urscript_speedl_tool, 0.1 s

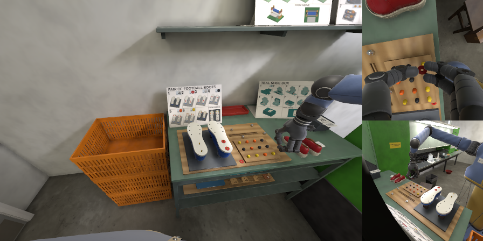R 555 547 431, 0 100 1, -9 1 -100, 10, tips 0 -20 159, 15 12 160, -15 12 161. Base. Camera 639, 0 64 77, 100 1 0

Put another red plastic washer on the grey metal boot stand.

speedl(in_tool([-0.208, 0.055, -0.087, -0.02, 0.01, 0.66]), a=5)
rq_move(255)
set_thumb([0.000, 0.000, 0.000])
set_index([0.000, 0.000, 0.000])
set_middle([0.000, 0.000, 0.000])
set_base([0.000, 0.000, 0.00])
